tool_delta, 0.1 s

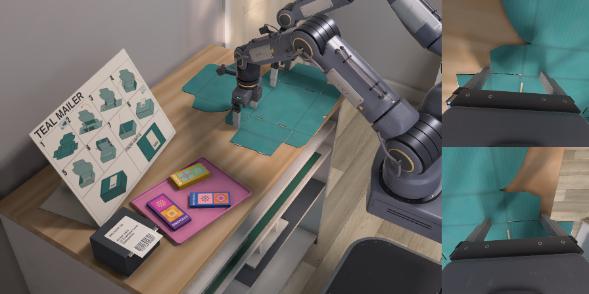R 202 1024 1586, -7 100 -2, 49 5 87, 110. L 74 1024 1360, -2 100 7, 49 -5 87, 110. Base. Camera 1040, 0 65 76, 100 0 0

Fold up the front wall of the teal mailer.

R469507498500500506500 L484508499500500506500 B500500500
